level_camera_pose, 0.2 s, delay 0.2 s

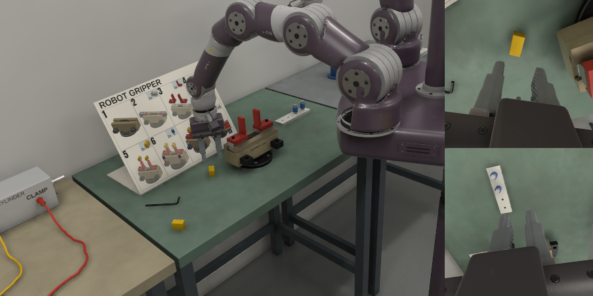R 247 490 1572, -1 100 1, 64 1 -77, 19. L -112 688 1237, 1 100 -2, 99 -1 12, 36. Base. Camera 764, -6 47 88, 99 12 0
R562622643499600501564501423019 L472672559501600498599499512036 B500500500

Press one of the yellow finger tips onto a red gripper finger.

R562622643500600501564501423019 L472676562500600499600500507036
